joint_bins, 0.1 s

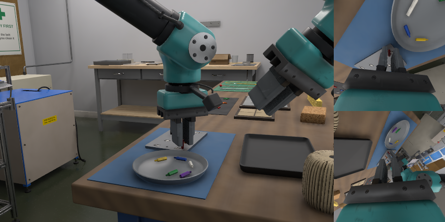R joints 0 45 72 24 73 -63, 693 -192 138, -13 67 -73, -79 38 49, 14. L joints -23 61 72 -22 57 -86, 732 -8 31, 0 0 -100, -84 54 0, 13. Camera 249 -349 224, 77 60 -22, 62 -79 -2

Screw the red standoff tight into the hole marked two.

128 128 128 128 128 128 37 128 128 129 127 127 169 35
